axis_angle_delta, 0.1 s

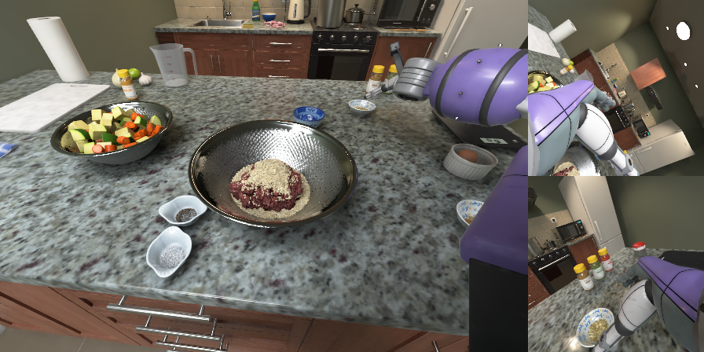R 454 -749 103, 73 -30 -61, -31 -95 9, 96, tips 15 -12 123, 21 106 124, 4 106 125, -13 107 122. L 427 40 418, -12 -99 9, -99 13 9, 96, tips 15 12 123, 21 -106 124, 4 -106 125, -13 -107 122. Camera 166 -53 361, 58 -47 -67, -63 -78 0

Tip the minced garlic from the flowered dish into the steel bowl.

right position: 0.0 0.0 0.0; rotation: -0.55 0.59 0.60 0.4; thumb: 0.0 0.0 0.0; index: 0.0 0.0 0.0; ring: 0.0 0.0 0.0
left position: 0.0 0.0 0.0
